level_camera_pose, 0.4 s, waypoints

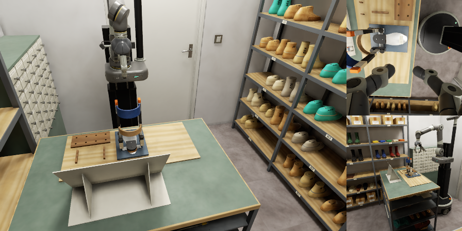R -240 444 1081, 0 100 0, -27 0 96, 34, tips 0 -30 176, 30 125 157, 0 27 178, -30 125 157. Base. Camera 858, 2 55 84, 100 -4 0
R440611520500600500473500596034t500500500i500500500m500500500r500500500 B500500500

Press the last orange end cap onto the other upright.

done
